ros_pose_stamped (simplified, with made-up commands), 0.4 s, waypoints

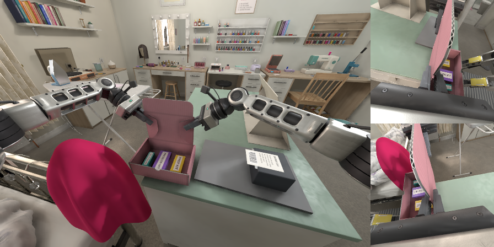R 514 125 171, -5 79 -61, 100 7 0, 7. L 505 285 172, 6 -78 -62, -100 -8 0, 9. Base. Head 16 34. Camera 125 24 454, 80 23 -56, 27 -96 0
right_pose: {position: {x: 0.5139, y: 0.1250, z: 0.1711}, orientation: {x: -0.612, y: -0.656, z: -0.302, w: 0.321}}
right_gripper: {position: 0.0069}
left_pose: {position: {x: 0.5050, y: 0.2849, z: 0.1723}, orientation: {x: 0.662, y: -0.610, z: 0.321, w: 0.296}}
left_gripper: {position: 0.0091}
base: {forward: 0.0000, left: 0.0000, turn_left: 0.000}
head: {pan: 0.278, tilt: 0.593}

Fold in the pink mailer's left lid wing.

right_pose: {position: {x: 0.5157, y: 0.1251, z: 0.1674}, orientation: {x: -0.621, y: -0.650, z: -0.304, w: 0.316}}
right_gripper: {position: 0.0000}
left_pose: {position: {x: 0.4890, y: 0.2823, z: 0.1733}, orientation: {x: 0.661, y: -0.609, z: 0.323, w: 0.297}}
left_gripper: {position: 0.0425}
head: {pan: 0.262, tilt: 0.592}
